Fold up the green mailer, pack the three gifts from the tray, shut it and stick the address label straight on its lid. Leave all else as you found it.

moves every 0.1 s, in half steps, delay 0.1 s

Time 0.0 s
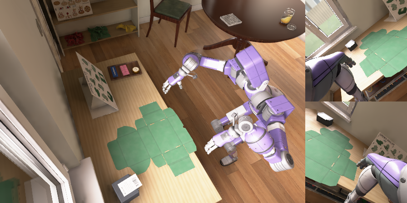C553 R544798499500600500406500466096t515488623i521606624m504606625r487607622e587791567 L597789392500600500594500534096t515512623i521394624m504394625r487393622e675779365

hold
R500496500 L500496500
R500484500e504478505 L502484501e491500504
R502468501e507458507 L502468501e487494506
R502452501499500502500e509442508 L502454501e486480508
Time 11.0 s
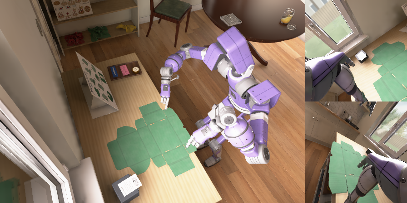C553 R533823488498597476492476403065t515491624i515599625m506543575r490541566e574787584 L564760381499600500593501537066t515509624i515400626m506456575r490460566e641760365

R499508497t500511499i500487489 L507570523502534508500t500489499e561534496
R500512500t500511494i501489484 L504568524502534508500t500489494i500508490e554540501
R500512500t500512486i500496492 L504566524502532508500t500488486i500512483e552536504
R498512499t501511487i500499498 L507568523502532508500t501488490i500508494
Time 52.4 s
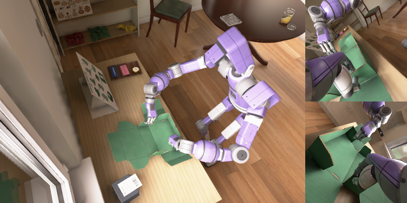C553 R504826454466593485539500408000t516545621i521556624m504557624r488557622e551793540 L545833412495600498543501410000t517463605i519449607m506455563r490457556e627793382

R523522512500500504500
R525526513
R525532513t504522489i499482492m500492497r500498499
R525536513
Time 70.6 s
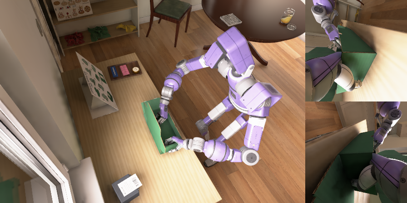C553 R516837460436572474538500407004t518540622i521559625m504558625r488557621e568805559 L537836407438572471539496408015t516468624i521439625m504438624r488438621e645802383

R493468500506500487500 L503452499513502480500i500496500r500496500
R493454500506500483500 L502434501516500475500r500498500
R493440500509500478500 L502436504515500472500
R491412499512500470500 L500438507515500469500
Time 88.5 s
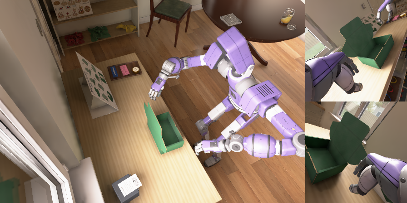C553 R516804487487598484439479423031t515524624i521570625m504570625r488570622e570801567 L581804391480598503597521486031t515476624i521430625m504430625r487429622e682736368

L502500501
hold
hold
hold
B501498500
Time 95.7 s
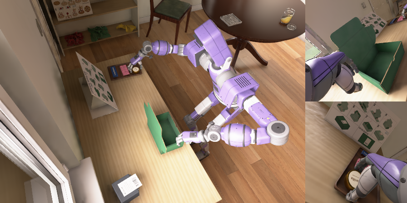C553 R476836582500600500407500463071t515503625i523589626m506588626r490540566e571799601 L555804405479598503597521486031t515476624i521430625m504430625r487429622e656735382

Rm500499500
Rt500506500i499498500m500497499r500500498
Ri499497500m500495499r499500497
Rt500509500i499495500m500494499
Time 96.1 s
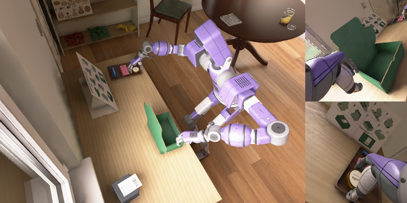C553 R476837582500600501407500463066t515506625i523588626m506586625r490540564e570799601 L555804405479598503597521486031t515476624i521430625m504430625r487429622e656735382

Rt500509500i500495500m500494500r500500497
Rt500509500i500495500m500494500r500500497
hold
Rm500498500r500501497
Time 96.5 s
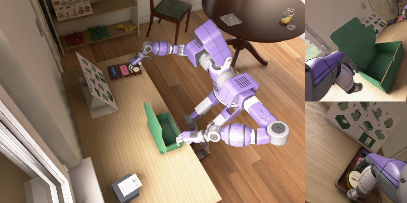C553 R477837582500600501407501463057t515509625i523582626m506580625r490540561e570799601 L555804405479598503597521486031t515476624i521430625m504430625r487429622e656735382

Rt501511499i500496499m500495499
R498492499i500496499r500501497
R498478499t500511499i500495500m500493500
R498442499499500502500t500511499i500495500m500492499r500501498
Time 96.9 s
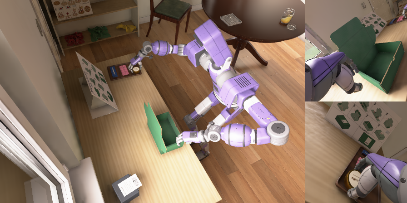C553 R476835582500600501407500463054t515512625i523580625m506580625r490542557e570798601 L555804405479598503597521486031t515476624i521430625m504430625r487429622e656735382

R500416500t500511499i500494500m500491499
R500436500r500501499
R500476500t500512499
hold
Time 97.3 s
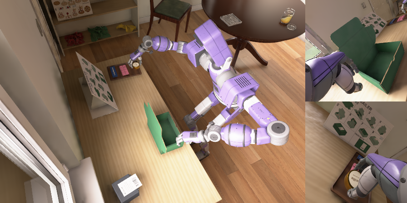C553 R476823582500600500407500463053t515511625i524579626m506579625r490543556e569794603 L555804405479598503597521486031t515476624i521430625m504430625r487429622e656735382

hold
R515494460
R530488417
R539488392
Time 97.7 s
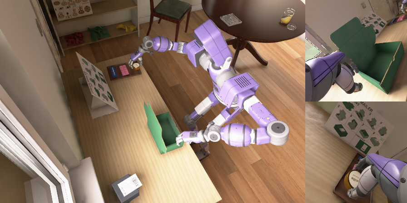C553 R479822574500600500407500463053t515511625i524579626m506579625r490543556e569795603 L555804405479598503597521486031t515476624i521430625m504430625r487429622e656735382

R537488396
R536488397
R536486397
R537486396e472512480
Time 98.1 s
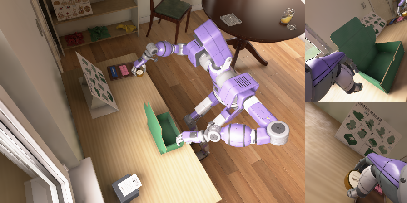C553 R487820553500600501407500463053t515511625i524579626m506579625r490543556e567797601 L555804405479598503597521486031t515476624i521430625m504430625r487429622e656735382

R538486394e465514473
R536488397
R537488396
R537486396
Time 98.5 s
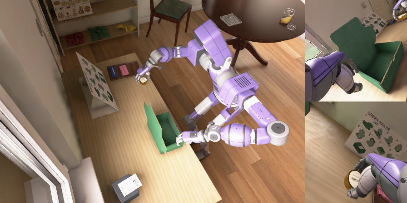C553 R494817531500600501407500463053t515511625i524579626m506579625r490543556e558800594 L555804405479598503597521486031t515476624i521430625m504430625r487429622e656735382

R537486398
R537488398
R537488396
R538486394
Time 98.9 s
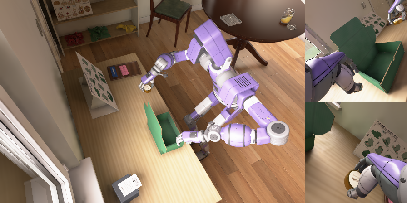C553 R502814510500600500407500463053t515511625i524579626m506579625r490543556e547805579 L555804405479598503597521486031t515476624i521430625m504430625r487429622e656735382

R537486396
R537488398
R537488396
R536488397
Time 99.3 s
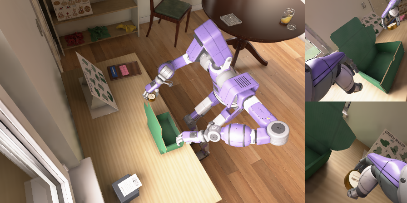C553 R509812491500600500407500463053t515511625i524579626m506579625r490543556e541809562 L555804405479598503597521486031t515476624i521430625m504430625r487429622e656735382

R536490397498498499500e457474414
R537494398e441448432
R539498399e446442428
R540502398e469456417
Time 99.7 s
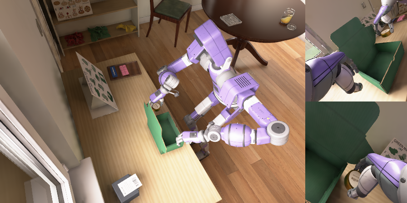C553 R517810467500600500407500463053t515511625i524579626m506579625r490543556e530802539 L555804405479598503597521486031t515476624i521430625m504430625r487429622e656735382

R541504396498500499500e486466409
R538506397e491462409
R538506397e489450411
R540504398e489438411
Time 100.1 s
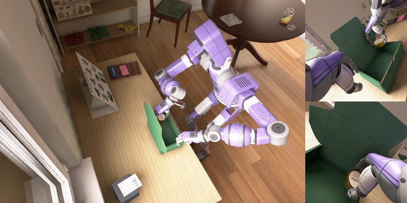C553 R524811448500600500407500463053t515511625i524579626m506579625r490543556e527796525 L555804405479598503597521486031t515476624i521430625m504430625r487429622e656735382

R541502396e497432411
R540504398e507430410
R536504405e514430417
R524502439e512454446
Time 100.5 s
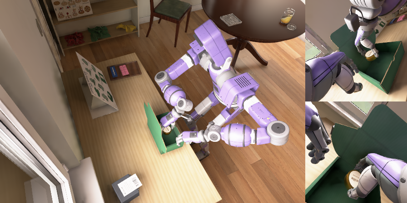C553 R533813424500600500407500463053t515511625i524579626m506579625r490543556e528779502 L555804405479598503597521486031t515476624i521430625m504430625r487429622e656735382

Re505484480
R500500500
hold
R500504500
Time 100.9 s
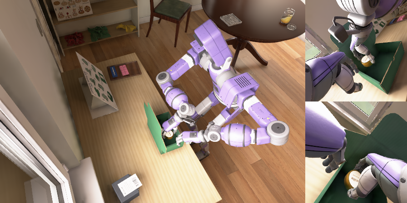C553 R534813421500600500407500463053t515511625i524579626m506579625r490543556e528777500 L555804405479598503597521486031t515476624i521430625m504430625r487429622e656735382

R501526498e496494502
R498552499e493488503
R496566500t502513499m500492498e494492501
R498568499e502508501
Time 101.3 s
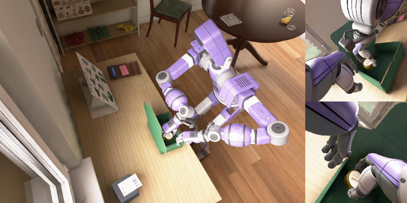C553 R534821421500600500407500463053t515511625i524579626m506579625r490543556e527776500 L555804405479598503597521486031t515476624i521430625m504430625r487429622e656735382

R498566499e512530500
R500564500e517542503
R500550500t499513499i499496499
R500532500500500500500
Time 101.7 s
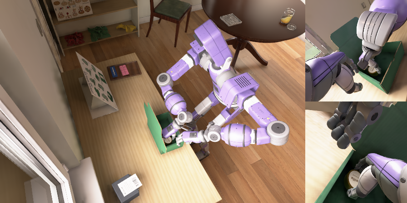C553 R534834421500600500407500463053t516511625i524579625m506579625r490543556e530782501 L555804405479598503597521486031t515476624i521430625m504430625r487429622e656735382

R500520500
R502518501t500509499i499497500m500494498
R500510500t500503500i500499500m500498500
Rt500499500i500501500m500501500
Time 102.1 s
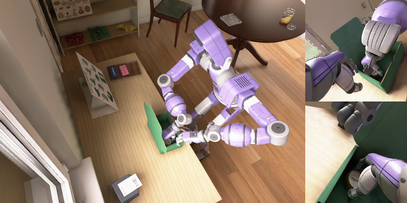C553 R534837421500600500407500463055t516509625i523580625m506579625r490543556e531784501 L555804405479598503597521486031t515476624i521430625m504430625r487429622e656735382

hold
Rt500499500i500502500m500502500
Rt500498500i500503500m500503500
Rt500497500i500503500m500503500
Ri500503500m500503500r500500501
Rt500501500m500503500r500499505
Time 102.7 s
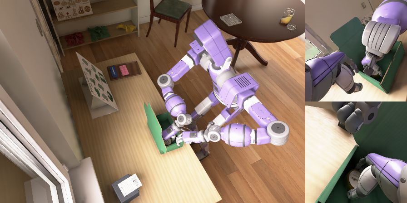C553 R534838421500600500407500463062t516507625i523583625m506583625r490543556e531784501 L555804405479598503597521486031t515476624i521430625m504430625r487429622e656735382

Ri500502500r500497506
Rr500498507
Rt499501500r500499505
hold
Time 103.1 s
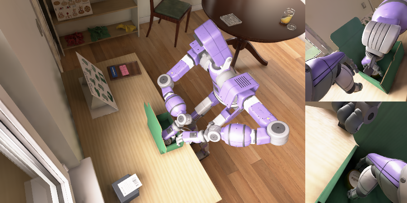C553 R534838421500600500407500463062t516508625i523585625m506585625r490540563e531784501 L555804405479598503597521486031t515476624i521430625m504430625r487429622e656735382

R500498500r500500502
R500480500
R500460500
R500448500
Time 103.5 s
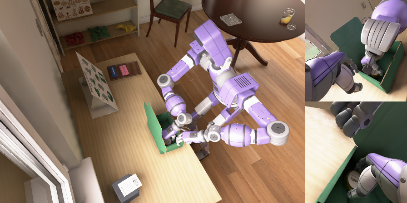C553 R534834421500600500407500463062t515508625i523585625m506585625r490540566e530783501 L555804405479598503597521486031t515476624i521430625m504430625r487429622e656735382

R500444500t500497500i500503500m500503500e489470495
R498424503t500495500i500505500m500505500e480446495
R493406515e467416500
R481424549e453422534
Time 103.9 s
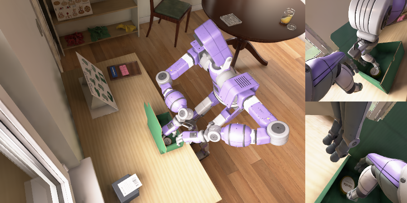C553 R534821421500600500407500463069t515505625i523589625m506589625r490540566e528777501 L555804405479598503597521486031t515476624i521430625m504430625r487429622e656735382

R469460584e448458572
R459486604e450486596
R457496610e457496607
R457500610e465498613
